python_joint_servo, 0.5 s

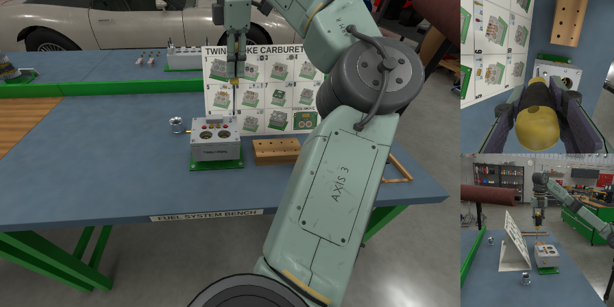R joints 25 120 -74 65 113 -115 -65, 751 124 1127, 0 0 -100, -90 -43 0, 30. Torso joints 601. Base. Head 13 45. Camera 235 18 1334, 69 15 -70, 22 -98 0
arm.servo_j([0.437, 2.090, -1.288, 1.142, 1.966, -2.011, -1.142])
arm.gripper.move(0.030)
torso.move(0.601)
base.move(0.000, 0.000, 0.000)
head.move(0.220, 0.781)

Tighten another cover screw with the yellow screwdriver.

arm.servo_j([0.450, 2.080, -1.278, 1.168, 1.965, -2.005, -1.952])
arm.gripper.move(0.022)
